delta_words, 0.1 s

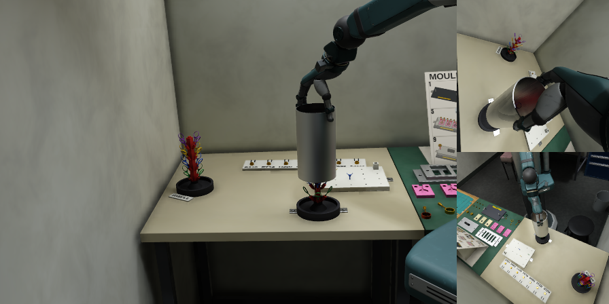R 192 374 1286, 2 100 0, -53 1 85, 93, tips 16 -5 124, 21 103 123, 3 102 126. Base. Camera 653, -3 34 94, 100 8 0

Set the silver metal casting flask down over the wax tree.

R right 1 down 41 near 1 tipaway 0 close 15t501543498i498471503m501478499 B500500500
